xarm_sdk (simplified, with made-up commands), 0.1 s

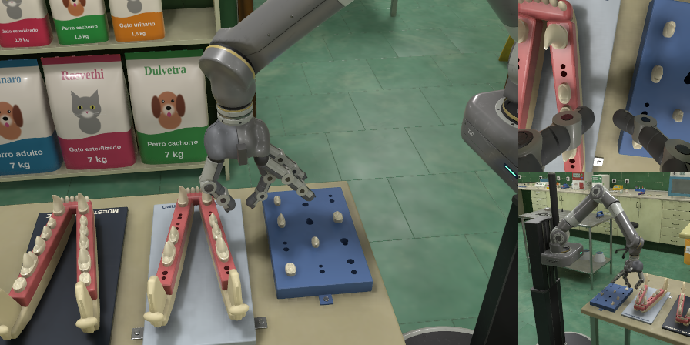R 595 -77 1074, -1 1 -100, -100 6 1, 19, tips 0 -22 176, 30 123 158, 0 20 178, -30 122 159. Base. Camera 762 763 1754, -19 -79 -59, -97 25 -2
arm.set_servo_cartesian([594.5, -76.8, 1074.4, 179.4, 0.3, -93.3])
arm.set_gripper_position(106)
arm.move_thumb(0.0, -22.3, 175.9)
arm.move_index(30.3, 122.7, 158.5)
arm.move_middle(0.0, 20.0, 178.4)
arm.move_ring(-30.3, 122.3, 158.9)
base.move(0.0, 0.0, 0.0)

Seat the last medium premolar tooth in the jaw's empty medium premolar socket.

arm.set_servo_cartesian([555.3, -89.9, 1063.3, 179.4, 0.3, -95.8])
arm.move_thumb(0.0, -22.6, 175.8)
arm.move_index(30.3, 124.7, 156.9)
arm.move_middle(0.0, 19.9, 178.5)
arm.move_ring(-30.3, 124.1, 157.0)
base.move(-0.1, 0.0, 0.0)
